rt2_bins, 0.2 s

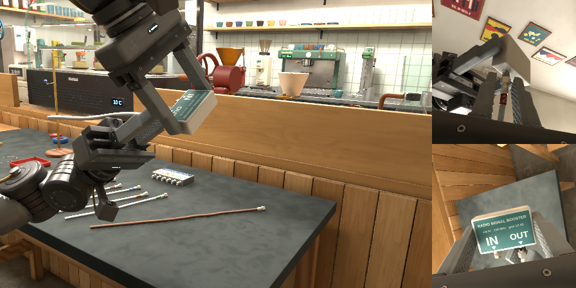R 489 -136 294, 51 -30 -81, -85 0 -53, 69. L 480 -92 278, 14 -78 61, 97 -1 -23, 21. Camera 130 -407 352, 82 52 -23, 54 -84 4

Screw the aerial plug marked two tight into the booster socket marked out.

0 128 128 128 128 128 128 117 128 128 128 128 202 128 207
